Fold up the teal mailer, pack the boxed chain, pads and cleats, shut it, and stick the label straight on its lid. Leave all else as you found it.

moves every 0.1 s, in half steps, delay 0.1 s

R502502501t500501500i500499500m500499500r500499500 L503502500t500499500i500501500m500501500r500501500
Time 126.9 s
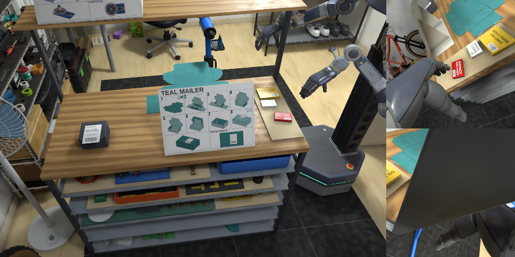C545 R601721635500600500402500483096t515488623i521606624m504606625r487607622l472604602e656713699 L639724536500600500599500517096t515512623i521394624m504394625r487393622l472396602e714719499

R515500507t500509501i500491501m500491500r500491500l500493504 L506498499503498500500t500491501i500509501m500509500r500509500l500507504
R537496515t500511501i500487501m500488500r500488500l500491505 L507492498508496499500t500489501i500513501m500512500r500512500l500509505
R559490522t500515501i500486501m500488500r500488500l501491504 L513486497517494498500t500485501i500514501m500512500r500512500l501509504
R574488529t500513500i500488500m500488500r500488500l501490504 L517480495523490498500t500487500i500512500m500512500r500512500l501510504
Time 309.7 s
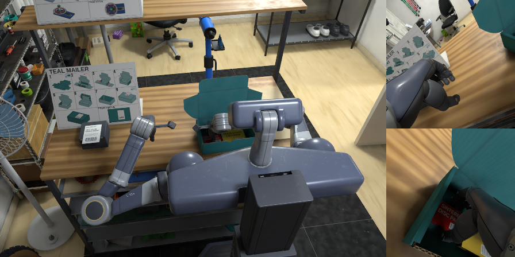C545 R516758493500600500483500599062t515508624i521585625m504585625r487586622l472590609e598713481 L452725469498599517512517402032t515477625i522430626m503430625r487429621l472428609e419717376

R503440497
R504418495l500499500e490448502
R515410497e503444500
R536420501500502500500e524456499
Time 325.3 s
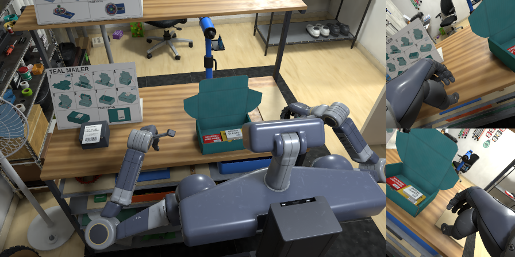C545 R591714476468593516469474592035t515522624i521572626m504572625r487571622l473573609e664733421 L459721456520596518519514403024t515472624i521433625m504432625r487432621l473430609e426720362

R507496542488514534500t500504500i500495500m500495500 L508486548505500465500i500499500e497506542
R509496543488512534500i500499500m500499500 L509486549505500465500
R509498543489512532500t501512498i500495499m500498499 L511488550503500464500
R507498542489514532500t500502500i500498500m500499500e488514506 L511488550503500464500
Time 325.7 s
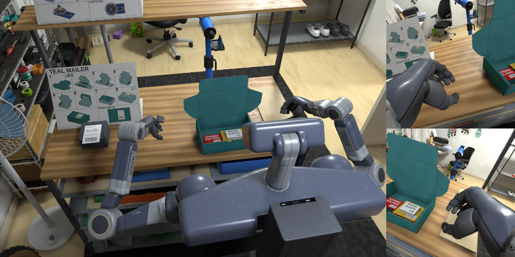C545 R592713484449585512483477596028t515525624i521568625m504568625r487568622l472570609e662738422 L461718466543588520522512403026t515473624i521433626m504432625r487432621l473430609e426723368

R506498541488514534500t500506499i500496500m500497500e488514506 L509488549503498464500
R506498541488512534500t499495501i500502501m500500501e485516509 L509488549503498464500
R508498540488512534500 L509488549503500464500
R507498542488514534500i500503500m500501500 L509488549505500465500
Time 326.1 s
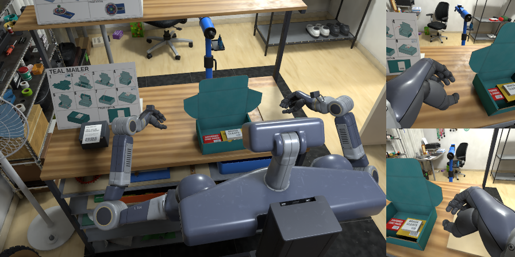C545 R593711495428569510499485599021t515529624i521565626m504566625r487568622l472570609e657744423 L465714479568570522525506403026t515473624i521432626m504432625r487432621l473430609e428728380

R506498541488514534500 L511488550505500465500
R503500541489512532500 L514490553502500466500e512510543
R484504551490512528500 L525496561502500468500e514504550
R464508561491510524500 L539502573503498477500
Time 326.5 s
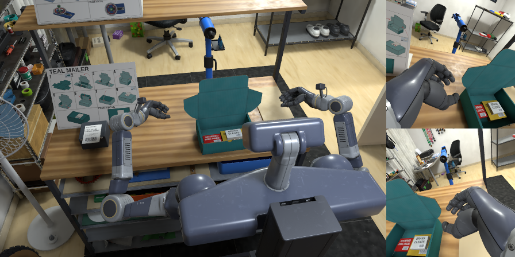C545 R593710504415552512510494599026t515526624i521567625m504567625r487568622l472570609e654747424 L468711489582552523526502403026t515473624i521432626m504432625r487432621l473430609e430732387

R440512564496506515500 L551510577502498488500
R432516558e474484548 L551516570501500496500
R454510532 L534510541
R484502507500500500500 L512502510
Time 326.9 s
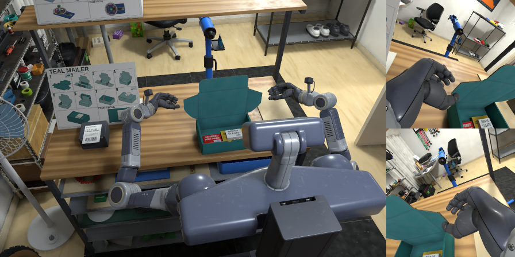C545 R581712518410542513515500599026t515526624i521567625m504567625r487568622l472570609e647747432 L478712506588542523526500403026t515473624i521432626m504432625r487432621l473430609e434732400

R501498496
hold
hold
hold
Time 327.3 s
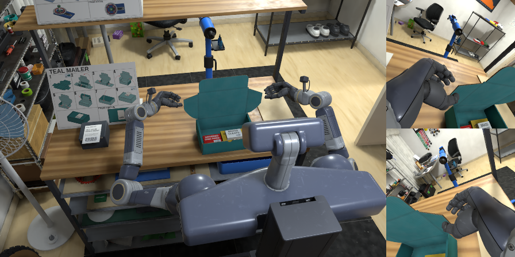C545 R579712519410542513515500599026t515526624i521567625m504567625r487568622l472570609e647746433 L479712507588542524526500403026t515473624i521432626m504432625r487432621l473430609e435732401

L498504499
R501502498 L498502499
hold
hold
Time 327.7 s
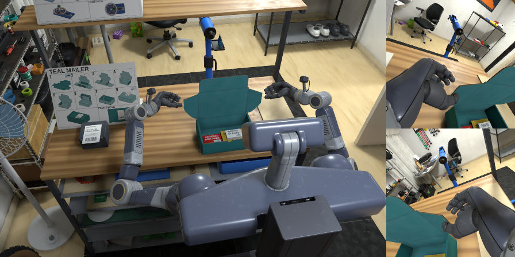C545 R579713519410542513515500599026t515526624i521567625m504567625r487568622l472570609e647746433 L479713508587542524526500403026t515473624i521432626m504432625r487432621l473430609e435732401

hold
R484508500500502500500 L514508501
R469516500 L530516504
R463518501502504501500 L538518507
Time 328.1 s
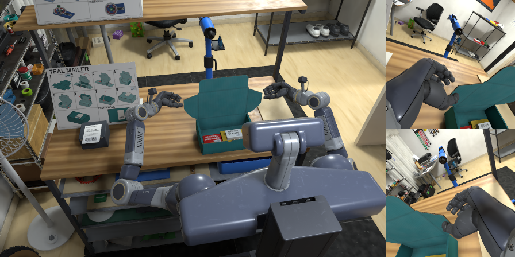C545 R577714519411542514516500599026t515526624i521567625m504567625r487568622l472570609e646747434 L481714508588542524526500403026t515473624i521432626m504432625r487432621l473430609e435733402

R463518501 L535518508500502500500e504496514
R464518499500502500500 L535516508
R467516499500502500500 L532516505
R480510499 L522510502
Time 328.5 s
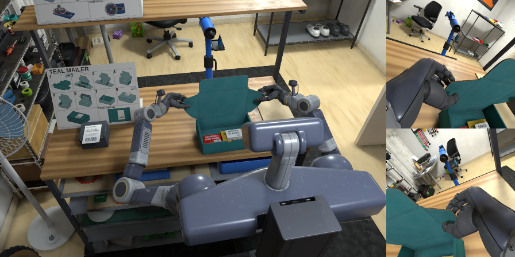C545 R569717520411542516518500598026t515526624i521567625m504567625r487568622l472570609e643749435 L489717510588542523525500403026t515473624i521432626m504432625r487432621l473430609e437734404

R494504498500502500500
hold
hold
L500502497
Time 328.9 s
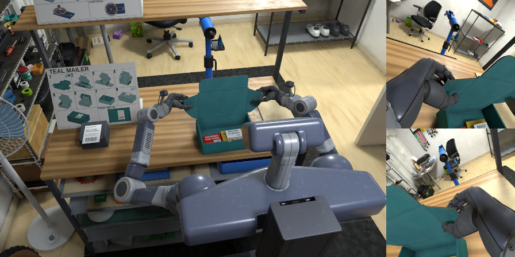C545 R567718520411542517519500598026t515526624i521567625m504567625r487568622l472570609e641750435 L490718511588542523525500403026t515473624i521432626m504432625r487432621l473430609e437734404

hold
hold
L501500496
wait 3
Rt500505500i500495500m500495500r500494500l500495500 Lt500496500i500506500m500504500r500504500l500505500
hold
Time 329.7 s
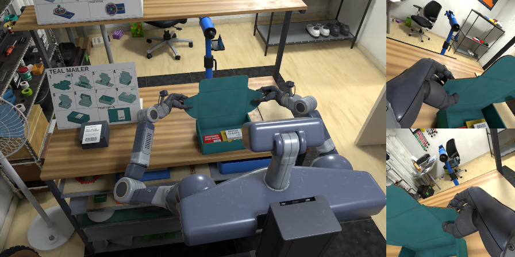C545 R567718520411542517519500598026t515526624i521567625m504567625r487568622l472570609e641750435 L490718510588542523525500403026t515473624i521432626m504432625r487432621l473430609e437735404

Rt500505500i500495500m500495500r500494500l500495500 Lt500496500i500506499m500504500r500504500l500505500
Rt500505500i500495500m500495500r500494500l500494500 Lt500497500i500506499m500504500r500504500l500505500
Rt500504500i500495500m500495500r500494500l500494500 Lt500497500i500505500m500504500r500504500l500505500
Rt500504500i500495500m500495500r500494500l500494500 Lt500497500m500504500r500504500l500505500
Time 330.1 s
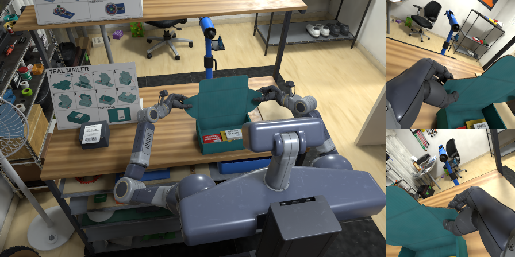C545 R567718520411542517519500598012t515533624i521561626m504560625r487559622l472563609e641750435 L490718510588542523525500403014t515468624i521441625m504438625r487438621l472437609e437735404

Rt500505500i500495500m500495500r500494499l500494500 Lt500496500i500504500m500504500r500505500l500505500
Rt500505500i500495500m500495500r500499499l500494500 Li500505500m500504500r500505500l500505500
Rt500505500i500494500m500495500l500495500 Lt500496500i500505500m500504500r500505500l500505500
Rt500503499i500498499m500500499r501499500l500496500 Lt500496500i500505500m500504500r500505500l500504500
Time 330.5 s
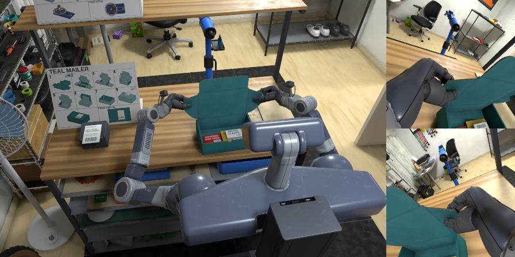C545 R568718520411542517519500598003t515537625i521555626m504555625r487555622l472556610e641750435 L490718510588542523525500403006t515465624i521445625m504442625r487443621l472443609e437735404

Rt501509497i500496498m500499499r501499500l501498499 Lt500496500m500504500r500505500
Rt502516494i500494497m500497498l501498499 Lt500501500i500500499m500505500
Rt502517493i499493497r500498499l501498499 Lt500496499i500503499m500500499r501501500l501504500
Rt502517493i499492497m500495498l501499500 Lt501489496i499506498m500500499r501502499
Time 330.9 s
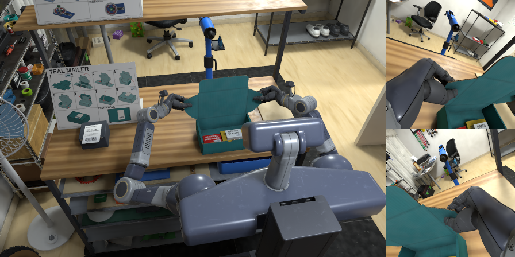C545 R567718520411542517519500598000t515539624i521553625m504554625r488554622l472554609e641750435 L490718510588542523525500403001t515463625i521448626m504447625r487448622l472447609e437735404

Lt501483494i499510497m500501499
Rt501516494l501499500 Lt501483494i499511496m500503499l500501500
R501500496500506500500l500498499 L501502496500492500500
R502500491500518500500 L502502491499478502500l501501499
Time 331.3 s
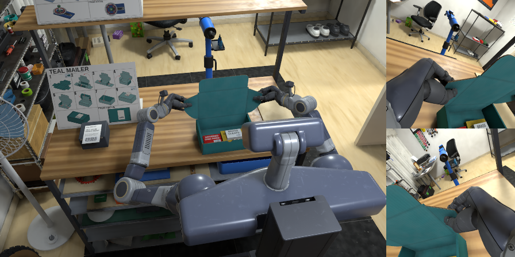C545 R567718520411542517519500598000t515540624i521553625m503553625r488554621l472554610e641750435 L490718510588542523525500403000t515461624i521448626m504447625r488448622l472450609e437735404

R500502487498526499500 L504502485497468500500
R499502486498530499500e495500503 L507502482498464499500
R500502487500530500500 L508502484500462500500
R499502489500528500500 L510502485500462500500
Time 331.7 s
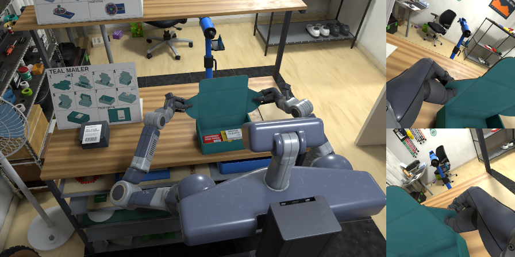C545 R567718518416543534538500593000t515539624i521552625m503553625r488554621l471554609e639752434 L491718508579543543548500412000t515461624i521449626m504447625r488447622l473450609e434733398

R496502489500528500500 L509502486500462500500m500503498r500504498l500499500
R496502489500530500500 L510502488500462500500
R496502489500530500500 L510502488500462497500
R496502489499530502500 L511504486500462497500e521506538
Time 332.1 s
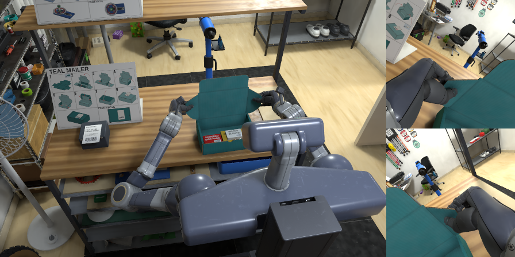C545 R567718517424543549554499584000t515539624i521552625m503553625r488554621l471554609e635754436 L492718507566543562568501427000t515461624i521449626m504447625r487446622l472449609e436736400

R496502489499530502500 L512504489498462499500
R495502491500530500500e473482533 L513502490498462499500
R495502491500530500500i500494498m501496498l502497499 L513504490500462500500
R495502491499530502500 L513504490500462500500
